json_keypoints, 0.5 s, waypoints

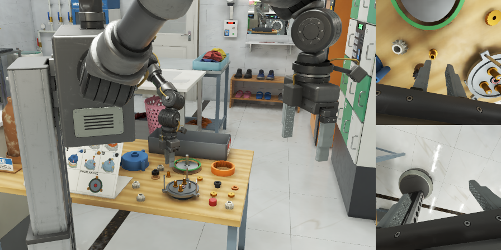R 416 -478 505, 0 0 -100, 0 -100 0, 110. L 344 393 75, 0 0 -100, 27 -96 0, 28. Base. Camera 30 -1045 765, 25 91 -33, 96 -26 1
{"right": {"points": [415.6, -477.9, 625.5, 415.6, -412.9, 505.5, 415.5, -542.9, 505.5]}, "left": {"points": [344.1, 392.7, 194.5, 350.3, 369.7, 74.5, 337.4, 415.6, 74.5]}, "base": [0.0, 0.0, 0.000]}

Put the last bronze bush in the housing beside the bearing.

{"right": {"points": [415.8, -478.1, 625.3, 415.8, -413.1, 505.4, 415.7, -543.1, 505.3]}, "left": {"points": [340.0, 405.8, 183.7, 346.2, 382.9, 63.7, 333.3, 428.9, 63.8]}, "base": [-0.1, 0.0, 0.000]}
